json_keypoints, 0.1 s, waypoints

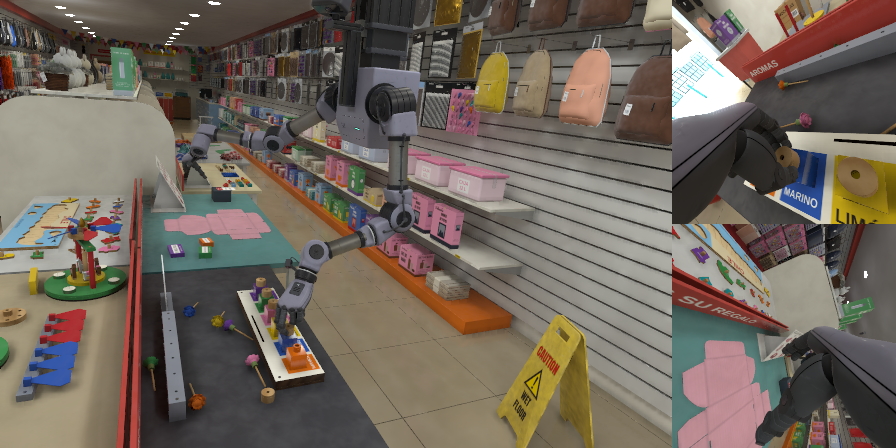R 541 -698 328, -35 -46 -82, 62 -77 16, 96, tips 15 -12 123, 26 105 124, 5 106 125, -16 106 122, -40 102 103. L 391 370 94, -1 0 -100, -76 -65 1, 25, tips 15 -27 124, 22 -65 125, 5 -67 125, -11 -40 59, -27 -39 54. Base. Camera 735 1451 745, -38 -88 -28, -92 37 8
{"right": {"points": [583.4, -643.4, 426.3, 505.1, -653.5, 318.9, 577.0, -742.7, 337.6], "thumb": [15.0, -12.0, 123.1], "index": [25.9, 105.4, 124.4], "middle": [5.0, 106.3, 125.3], "ring": [-16.1, 106.2, 121.7], "little": [-39.7, 102.0, 103.2]}, "left": {"points": [392.1, 370.2, 213.9, 373.7, 355.9, 94.1, 407.6, 384.9, 93.7], "thumb": [15.1, -26.6, 123.8], "index": [22.1, -65.4, 124.9], "middle": [5.0, -67.1, 124.7], "ring": [-11.4, -39.9, 59.0], "little": [-27.3, -38.5, 53.7]}, "base": [0.0, 0.0, 0.000]}

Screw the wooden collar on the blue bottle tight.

{"right": {"points": [583.0, -643.6, 427.8, 505.1, -653.8, 320.1, 577.9, -742.2, 338.3]}, "left": {"points": [391.2, 370.9, 213.0, 376.3, 367.4, 93.1, 405.6, 375.1, 93.0], "thumb": [16.1, -43.6, 118.8], "index": [21.1, -57.9, 122.8], "middle": [5.0, -58.5, 121.7], "ring": [-11.4, -40.4, 57.4], "little": [-27.2, -39.1, 52.3]}, "base": [0.1, -0.1, 0.000]}
